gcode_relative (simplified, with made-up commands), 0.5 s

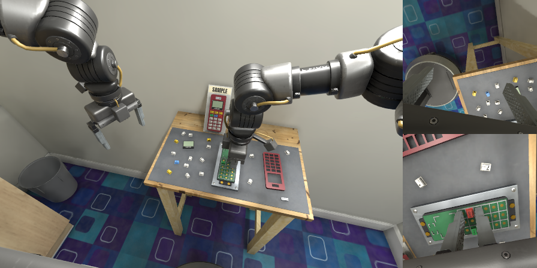R 480 -36 40, 0 0 -100, -100 6 0, 18. L 452 295 152, 0 0 -100, 86 -50 0, 110. Base. Camera 129 13 541, 67 11 -73, 17 -99 0

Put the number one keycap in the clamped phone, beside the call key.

T1 G91 G1 X5.8 Y-11.8 Z15.9 A0.0 B0.0 C7.4 S18.1
